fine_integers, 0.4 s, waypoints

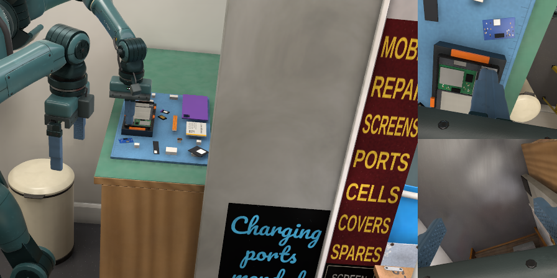R 362 -206 262, 0 0 -100, 0 100 0, 110. L 338 340 48, 0 0 -100, -99 -17 0, 0. Base. Camera 729 -1193 880, -9 87 -48, 98 16 10
36178,-20599,26214,3,31404,20,11000,33839,33986,4850,-24011,20214,42,0,0,0,0

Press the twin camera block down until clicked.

36233,-20554,26185,1,31416,9,11000,33825,33990,3706,-24041,20223,49,0,4,-12,-1
